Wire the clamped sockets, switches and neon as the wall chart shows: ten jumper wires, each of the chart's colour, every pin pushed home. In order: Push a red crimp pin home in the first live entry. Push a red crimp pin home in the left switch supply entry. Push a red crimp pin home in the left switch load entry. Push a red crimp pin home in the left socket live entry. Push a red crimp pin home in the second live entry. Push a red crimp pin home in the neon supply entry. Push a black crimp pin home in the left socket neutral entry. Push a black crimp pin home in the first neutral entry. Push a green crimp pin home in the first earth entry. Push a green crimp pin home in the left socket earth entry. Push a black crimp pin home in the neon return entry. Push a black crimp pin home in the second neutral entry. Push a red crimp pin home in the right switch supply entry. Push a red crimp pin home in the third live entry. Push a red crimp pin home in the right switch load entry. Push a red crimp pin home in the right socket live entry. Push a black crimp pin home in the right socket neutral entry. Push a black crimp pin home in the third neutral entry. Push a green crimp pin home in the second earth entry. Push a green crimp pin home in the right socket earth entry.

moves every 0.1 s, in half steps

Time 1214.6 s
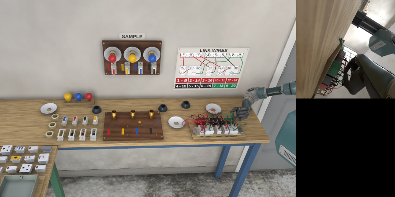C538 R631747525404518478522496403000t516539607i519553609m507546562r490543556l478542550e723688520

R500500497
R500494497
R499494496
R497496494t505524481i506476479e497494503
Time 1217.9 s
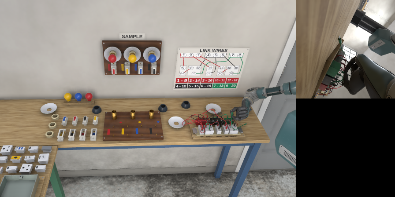C538 R630746524404518477522494403000t516539607i519553610m507546562r490544555l478542550e723688521

R497506494t503515490i503484488m500500499
Rt503515491i503485489r500500499
Rt504516490i504483488m500500501r500499501l501500501
Rt504519487i504481485
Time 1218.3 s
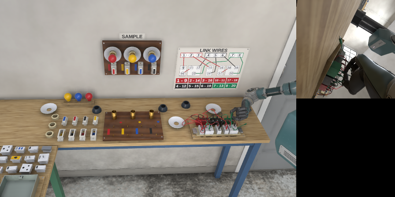C538 R630747524404518477522494403000t516539607i519553610m507546561r490543555l478542550e722688521

Rt505521485i505479483m500500501
R500504497t506525481i506476479
R500508497503500500500t507527479i507474476
R500512497t507528477i507473474
hold
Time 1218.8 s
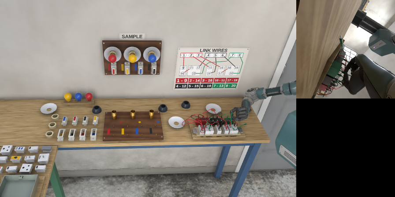C538 R630747524404518477522495403000t515539607i519553610m507546562r490543556l478542550e722688521

hold
hold
R500510497494500497500
R500510497487500496500
hold
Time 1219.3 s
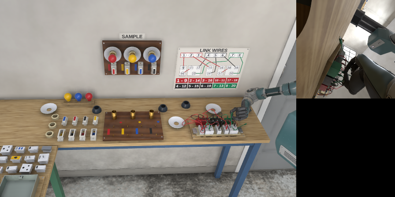C538 R630747524404518477522491403000t515540607i519553610m507546562r490543556l478542550e721689521

R501512496496500499500
R501512496
hold
hold
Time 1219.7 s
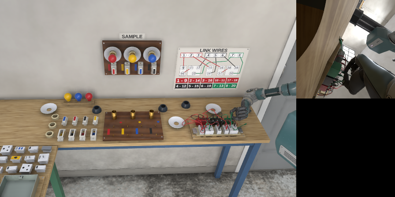C538 R630747524404517476522489403000t515540607i519553610m507546562r490543556l478542550e721689521

hold
R501514496
R501516496501500499500
hold
hold
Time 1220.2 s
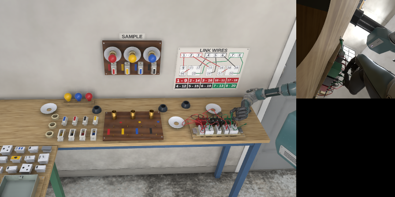C538 R630747524404517476522490403000t514540607i519553610m507546562r490543556l478542550e721689521

hold
hold
R501504496
R501498496
R501496496
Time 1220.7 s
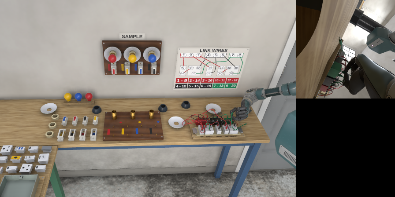C538 R630747524405518476522489403000t514540607i519553610m507546562r490543556l478542550e721689521

hold
Rt508526479i507474476
R499498496t507522483i506477480r500501499
Rt506519487i505480485m500500498r500501498l500500499
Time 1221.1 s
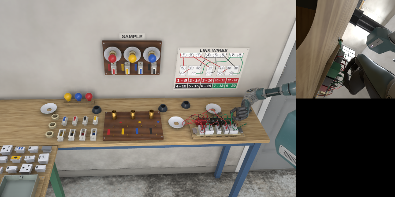C538 R630747524405518476522489403000t515539607i519553610m507546562r490544555l478542550e722689521

Rt505515490i504484488m500500499
R497492497503500497500t505514491i504484489r500500499
R497482497506500491500m500500501r500500501l500500501
R497476497510500482500
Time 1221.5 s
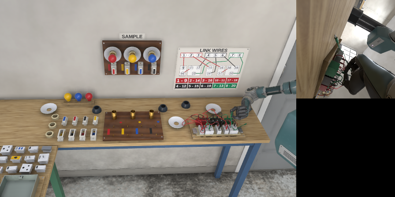C538 R630745524405521477522491403000t515539607i519553610m507546561r490544554l478542550e723687521

R494476497515498470500e504450513
R493480499518498465500e502442513
R493484499518498465500t505516490i504483488m500500501r500499500l501499500e492448514
R494490497514498469500
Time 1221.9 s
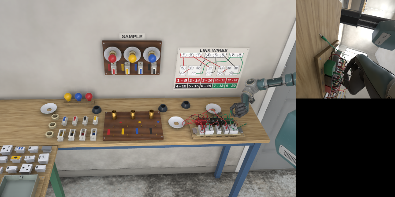C538 R629742524414547480522498402000t515539607i519553610m507546562r490543556l478542550e724676523

R496494496511500477500t505515491i504485489
R497498497507500484500
hold
hold
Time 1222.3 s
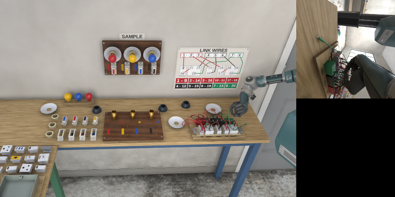C538 R629742525419556482522500402000t515539607i519553610m507546562r490543556l478542550e722671524

hold
hold
hold
R499498496
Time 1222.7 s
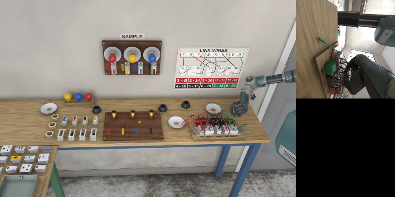C538 R629742524419556482522500402000t515539607i519553610m507546562r490543556l478542550e722671524

hold
hold
hold
R500508497496500501500
R500516497493500501500
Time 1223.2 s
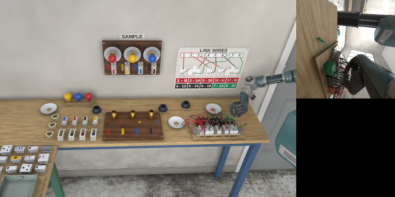C538 R629742524419556482522500402000t515539607i519553610m507546562r490543556l478542550e722672524

R499520496490500501500
R499518496490500501500
R499512496493500501500
R500504497497500500500
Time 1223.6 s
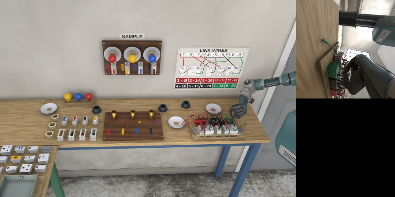C538 R629746524418553477522492403000t515539607i519553610m507546562r490543556l478542550e720676524

hold
hold
hold
hold
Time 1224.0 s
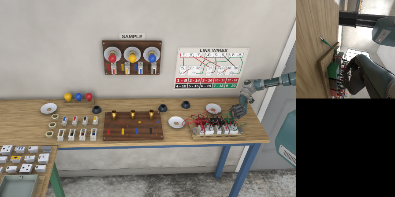C538 R629746524419553477522492403000t515539607i519553610m507546562r490543556l478542550e720676524

hold
hold
hold
hold
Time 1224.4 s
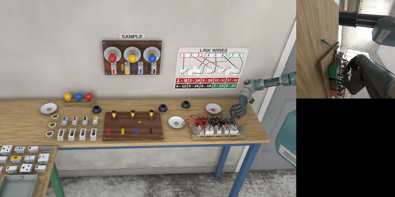C538 R629746524419553477522492403000t515539607i519553610m507546562r490543556l478542550e720676524

R501500499499500510500
R504500499496502521500
R507502499493504533500
R508502497492504540500
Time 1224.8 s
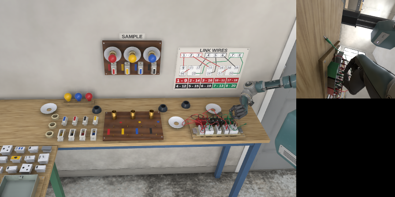C538 R629746524412541477522492403000t515539607i519553610m507546562r490543556l478542550e722680523

R508504497493502535500t505516490i504483488
R504504499495502525500
R501502499496502518500
R503502497497500511500t504515491i503485489
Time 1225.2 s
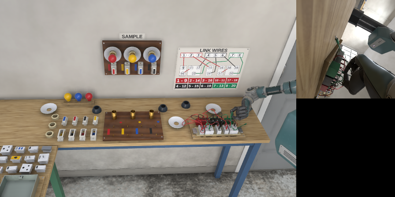C538 R630746524405521477522492403000t515539607i519553610m507546562r490543556l478542550e723687521

R501500499499500507500
hold
hold
R499500496
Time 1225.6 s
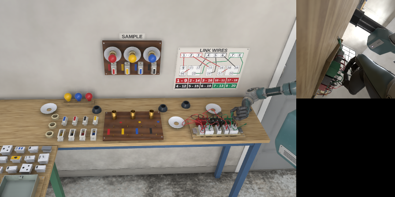C538 R631746524404517477522492403000t515539607i519553610m507546562r490543556l478542550e723688521

hold
hold
R500502497
R500506497
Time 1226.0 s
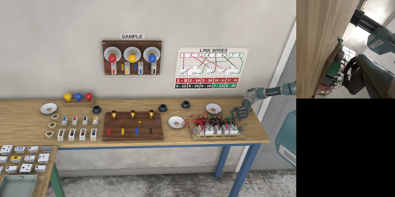C538 R630746524404518477522492403000t515539607i519553610m507546562r490543556l478542550e722688520

R500508497
R499508496
R499508496t504516489i503483487
Rt505519487i504481485
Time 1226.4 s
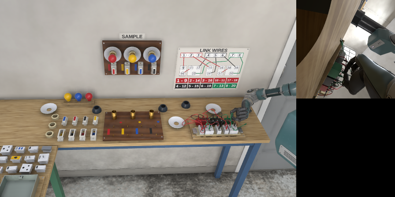C538 R631748524404517477522492403000t515539607i519553610m507546562r490543556l478542550e722689520

Rt506521485i505479482
Rt506524483i505477480
Rt507527479i507474476
R500504497t507528477i507473474
